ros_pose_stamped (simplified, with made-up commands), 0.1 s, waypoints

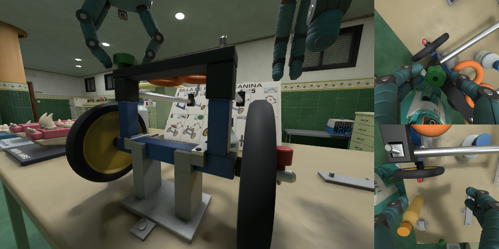R 340 -167 1132, 0 1 -100, 81 -58 0, 102, tips 0 -60 145, 12 59 147, -12 59 147. L 446 60 1154, 0 2 -100, 29 -96 -2, 46, tips 0 32 146, 12 -31 147, -12 -31 147. Base. Head -8 9. Camera 199 -13 1074, 98 -14 -15, -14 -99 0
right_pose: {position: {x: 0.3396, y: -0.1671, z: 1.1322}, orientation: {x: -0.889, y: -0.458, z: -0.002, w: 0.003}}
right_gripper: {position: 0.1022}
right_thumb: {thumb_x: 0.0000, thumb_y: -0.0601, thumb_z: 0.1451}
right_index: {index_x: 0.0115, index_y: 0.0593, index_z: 0.1468}
right_middle: {middle_x: -0.0115, middle_y: 0.0590, middle_z: 0.1466}
left_pose: {position: {x: 0.4462, y: 0.0600, z: 1.1545}, orientation: {x: -0.989, y: -0.146, z: -0.002, w: 0.009}}
left_gripper: {position: 0.0461}
left_thumb: {thumb_x: 0.0000, thumb_y: 0.0321, thumb_z: 0.1457}
left_index: {index_x: 0.0115, index_y: -0.0311, index_z: 0.1469}
left_middle: {middle_x: -0.0115, middle_y: -0.0311, middle_z: 0.1471}
base: {forward: 0.0000, left: 0.0000, turn_left: 0.000}
head: {pan: -0.138, tilt: 0.149}

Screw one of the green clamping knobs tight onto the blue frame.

right_pose: {position: {x: 0.3395, y: -0.1672, z: 1.1334}, orientation: {x: -0.890, y: -0.455, z: -0.002, w: 0.002}}
right_thumb: {thumb_x: 0.0000, thumb_y: -0.0600, thumb_z: 0.1452}
right_index: {index_x: 0.0115, index_y: 0.0600, index_z: 0.1467}
right_middle: {middle_x: -0.0115, middle_y: 0.0589, middle_z: 0.1466}
left_pose: {position: {x: 0.4470, y: 0.0609, z: 1.1551}, orientation: {x: -0.824, y: -0.567, z: -0.002, w: 0.011}}
left_gripper: {position: 0.0462}
left_thumb: {thumb_x: 0.0000, thumb_y: 0.0322, thumb_z: 0.1457}
left_index: {index_x: 0.0115, index_y: -0.0317, index_z: 0.1468}
left_middle: {middle_x: -0.0115, middle_y: -0.0312, middle_z: 0.1471}
